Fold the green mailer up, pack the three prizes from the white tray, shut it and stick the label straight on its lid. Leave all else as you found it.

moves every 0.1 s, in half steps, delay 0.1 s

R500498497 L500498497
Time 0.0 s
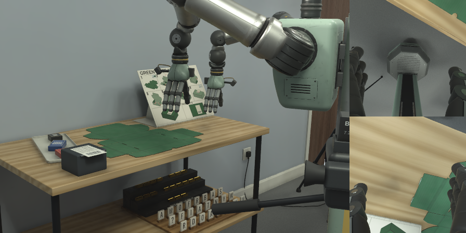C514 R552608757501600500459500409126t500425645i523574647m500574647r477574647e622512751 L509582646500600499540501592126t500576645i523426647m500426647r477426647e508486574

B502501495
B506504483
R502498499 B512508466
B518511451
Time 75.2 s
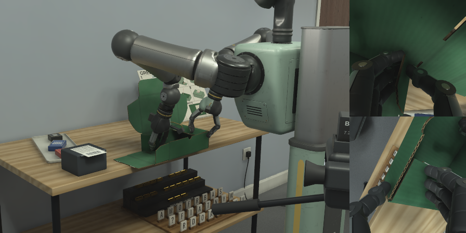C514 R532620693468594508407467515052t500464645i523534647m500534646r477536647e600529739 L484632677472593523464511408000t500505643i523487645m500490646r477492647e466528610

hold
hold
R499504501498500496500r500498499
R499506501498500490500
R499506501497500486500t500501500
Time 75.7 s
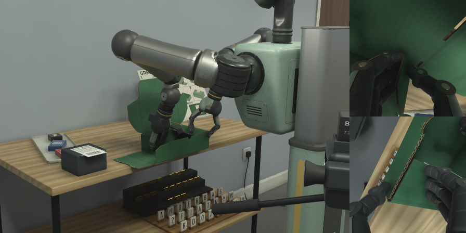C514 R532620693468594508407467516052t500464645i523534647m500534646r477535647e600529739 L484632677472593523464511408000t500505643i523487645m500490646r477492647e466529610

R499508501497500483500t500502501r500498500
R499510501497500480500r500498500
R499510501497502480500
R499510501497502483500r500497500e474492486
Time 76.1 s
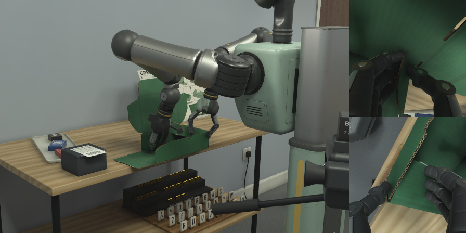C514 R532622693479598506404478516052t500464645i523534647m500534646r477535646e596529737 L484632677472593523464511408000t500505643i523487645m500490646r477492647e466528610

R500508500497500486500t500501500e479488488
R501506501498500490500r500497501e486492492
Rt500501499
hold
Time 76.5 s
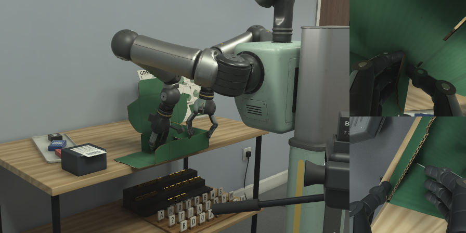C514 R531623693489599505402488517052t500465646i523534647m500534646r477535646e591526734 L484632677472593523464512408000t500505643i523487645m500490646r477492647e466528610

hold
hold
R511506497507494501500i500497500m500497500r500496500
R521506495516488504500t500505499m500498500r500497500
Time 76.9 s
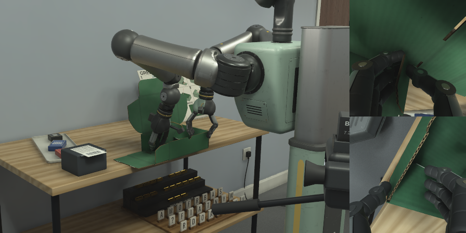C514 R531623693489599505402488517051t500465645i523534647m500534646r477534647e591526734 L484632677472593523464512408000t500505643i523487645m500490646r477492647e466528610

R528506499521482507500t500513497i500493499m500494499r500492498e491464483
R531504508521474509500t500521494i500490498m500490498r500486497e500458483
R523502514516466507500t500517495
R512504517504462501500t500492502i500503501m500503501r500494500
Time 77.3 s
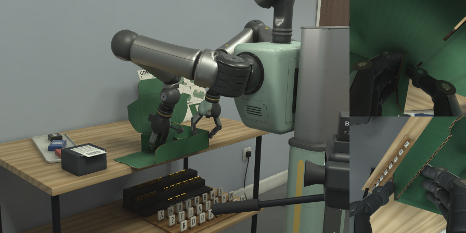C514 R536623693481597517402481501036t500475643i523528646m500528646r477536647e590520732 L484632677472593523464512408000t500505643i523487645m500490646r477492647e466528610

R502504518496460499500t500486504i500506502
R498506517494460497500t500485504i500505501r500496501e552530533
R492508517491460497500i500502500e547532529
R490510516489458495500t500498500m500501500
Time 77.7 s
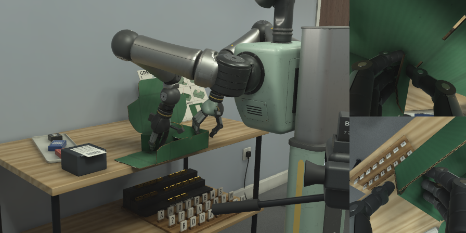C514 R536623696475596511406479473045t500468645i523531647m500530646r477532646e599523737 L484632678472593523464512408000t500505643i523487645m500490646r477493646e466528610

R490512516487458493500t500502499r500496500
R490514513489460492500
R489516514491462489500
R489520517497466486500t500501500
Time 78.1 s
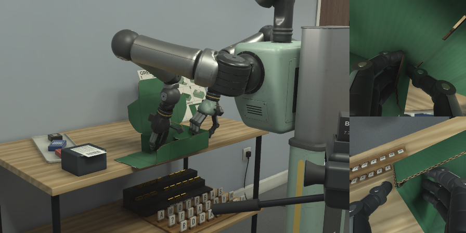C514 R534625699478597496417479447047t500466645i523531647m500531646r477531647e606527740 L484632678472593523464512408000t500505643i523487645m500490647r477493646e466528610

R490524516505472480500
R490524513512478476500
R496520507519486471500e407482453
R500514500526494470500e400468437
